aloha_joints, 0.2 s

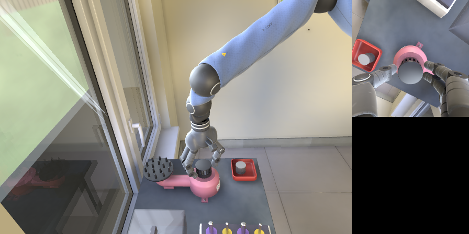R joints -45 131 31 104 -63 22 108, 732 -486 886, 0 0 -100, 89 46 0, 66, tips 0 -45 176, 15 43 178, -15 44 178. Torso joints 554. Base. Camera 702 138 1510, 14 -83 -54, -99 -10 -11
[-0.777, 2.282, 0.543, 1.812, -1.098, 0.381, 1.882, 0.43, 0.000, -0.045, 0.176, 0.015, 0.043, 0.178, -0.015, 0.044, 0.178, 0.554, 0.000, 0.000, 0.000]

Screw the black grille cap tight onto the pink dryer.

[-0.769, 2.291, 0.524, 1.814, -1.082, 0.388, 1.495, 0.43, 0.000, -0.044, 0.176, 0.015, 0.044, 0.178, -0.015, 0.043, 0.178, 0.554, 0.000, 0.000, 0.000]
